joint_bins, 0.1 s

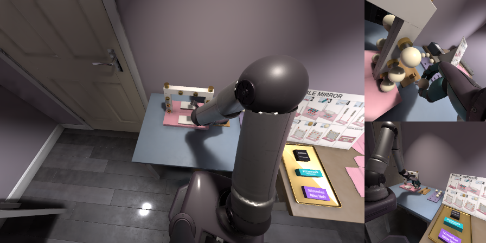R joints -34 32 7 120 102 -54 -38, 455 134 101, 15 -16 -97, 76 -61 22, 25, tips 15 27 124, 23 67 125, 6 67 125, -10 42 57, -22 42 51. Torso joints 634. Base. Camera 6 180 745, 49 19 -85, 36 -93 0

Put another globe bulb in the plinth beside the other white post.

115 135 131 121 135 117 152 27 128 128 128 128 128 128 128 128 128 128 128 128 128 128 128 128 128 128 128
